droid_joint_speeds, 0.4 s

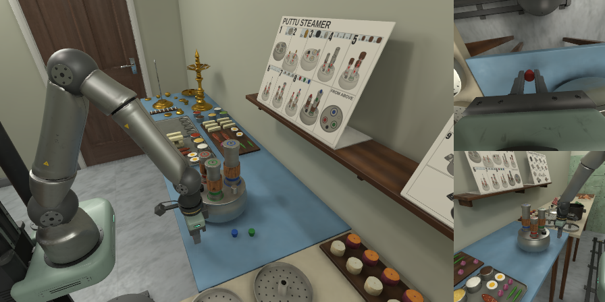R joints -4 20 -25 130 16 32 -34, 397 -121 880, 0 0 -100, 0 100 0, 20. Torso joints 493. Base. Camera 320 -647 1510, 30 80 -52, 93 -37 -4

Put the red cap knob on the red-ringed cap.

[-0.39, -0.50, -0.13, -0.16, -0.45, 0.58, 0.62, 1.00, 0.000, 0.000, 0.000, 0.000]
